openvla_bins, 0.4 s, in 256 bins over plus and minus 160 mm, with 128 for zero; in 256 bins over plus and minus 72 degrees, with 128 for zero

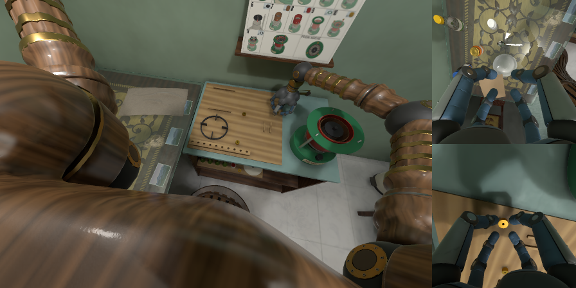R 401 -218 926, 0 42 91, -69 66 -30, 39, tips 0 -30 179, 29 0 179, 0 29 178, -30 0 178. L -694 -7 383, -1 42 91, 69 -66 31, 50, tips 0 35 179, 35 0 178, 0 -34 179, -35 0 179. Base. Camera 1555, 0 -42 -91

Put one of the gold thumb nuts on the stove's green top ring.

128 134 142 128 129 128 52 128 128 128 128 128 128 128 128 128 128 128 128 128 128 128 128 128 128 65 128 128 128 128 128 128 128 128 128 128 128 128 128 128 128
